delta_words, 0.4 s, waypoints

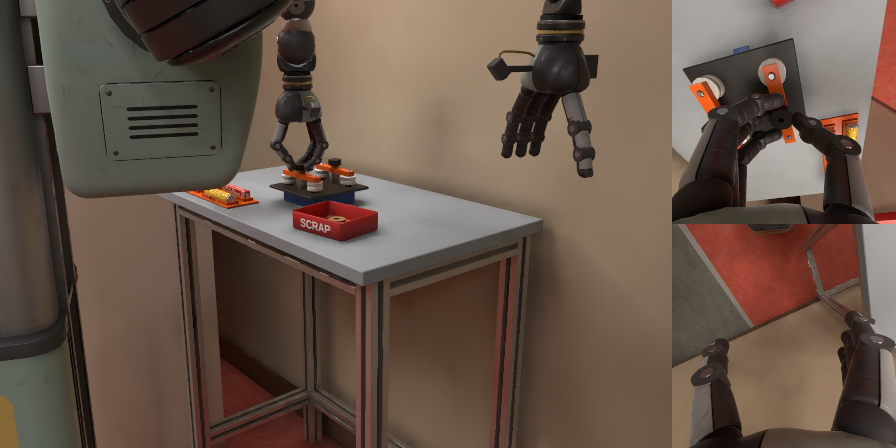R 290 169 903, 0 100 0, -29 0 96, 126, tips 0 -75 145, 23 74 147, 0 74 147, -23 74 147. L -76 263 1343, 0 100 0, -94 0 -35, 21, tips 0 17 143, 23 -10 143, 0 -22 147, -23 -8 143. Base. Camera 353, 0 28 96, 100 1 0

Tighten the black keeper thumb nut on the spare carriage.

R away 1 tipaway 0 L right 3 up 1 away 2 cw 52 close 16t500477489i500507499m500521493r500506499 B500500500
